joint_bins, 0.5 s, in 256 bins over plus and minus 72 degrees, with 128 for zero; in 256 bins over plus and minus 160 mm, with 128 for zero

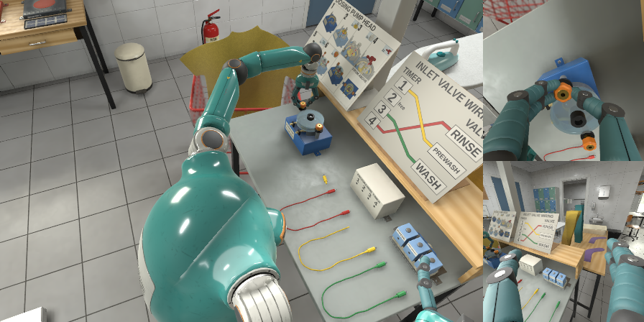R joints 11 63 65 132 99 -66 94, 376 -365 427, 88 47 -7, 48 -88 4, 126, tips 0 -75 146, 12 74 147, -12 74 147. L joints 90 83 -72 67 -81 91 -20, 527 505 141, 0 1 -100, 90 -44 -1, 16, tips 0 18 145, 12 -13 146, -12 -17 146. Torso joints 457. Base. Camera -79 -435 1050, 21 61 -76, 94 -34 -1

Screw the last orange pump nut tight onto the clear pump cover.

128 128 128 128 128 128 128 255 128 128 128 128 128 128 128 128 128 125 128 133 128 127 129 30 3 128 128 128 128 128 128 128 128 128 128 128 128 128
